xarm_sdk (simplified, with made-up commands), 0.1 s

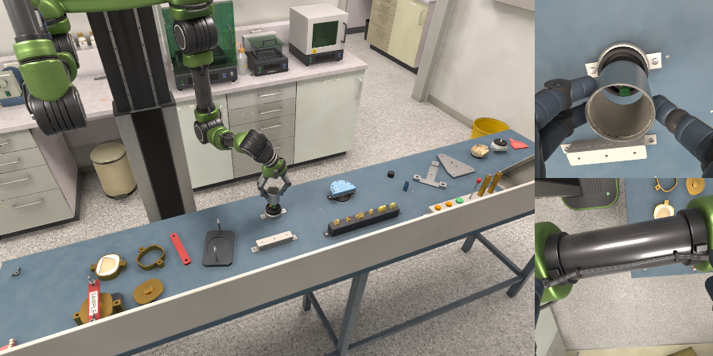R 277 -198 1552, 0 0 -100, 100 0 0, 126, tips 0 -75 146, 12 74 147, -12 74 147. L 423 370 972, 0 -2 -100, 26 97 -2, 40, tips 0 28 145, 12 -29 146, -12 -29 146. Base. Camera 1337 4 1853, -72 27 -64, 36 93 -1
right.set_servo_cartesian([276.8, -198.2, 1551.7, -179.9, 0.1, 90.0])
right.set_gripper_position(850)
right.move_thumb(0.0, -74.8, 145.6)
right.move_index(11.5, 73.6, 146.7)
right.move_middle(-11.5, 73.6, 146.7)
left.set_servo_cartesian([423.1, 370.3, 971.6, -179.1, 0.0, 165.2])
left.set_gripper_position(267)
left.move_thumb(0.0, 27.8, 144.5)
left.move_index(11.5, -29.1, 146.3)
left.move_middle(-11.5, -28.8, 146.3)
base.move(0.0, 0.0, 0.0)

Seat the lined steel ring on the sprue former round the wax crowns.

right.set_servo_cartesian([277.0, -198.1, 1551.7, -179.9, 0.0, 90.0])
left.set_servo_cartesian([424.2, 370.2, 948.7, -176.9, 0.1, 165.2])
left.set_gripper_position(168)
left.move_thumb(0.0, 0.2, 134.0)
left.move_index(11.5, -5.8, 139.2)
left.move_middle(-11.5, -6.6, 139.2)
